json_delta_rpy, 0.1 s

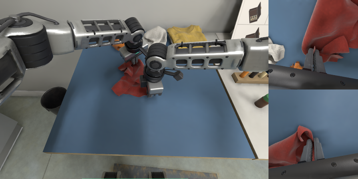R 418 -65 73, 5 1 -100, -99 -14 -5, 7. L 586 -1 101, 34 -3 -94, -50 84 -20, 4. Base. Head 0 55. Camera 112 0 538, 57 0 -82, 0 -100 0

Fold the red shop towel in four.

{"right": {"rotation": {"roll": 0.1, "pitch": 0.0, "yaw": -0.2}, "grip": 0.07}}
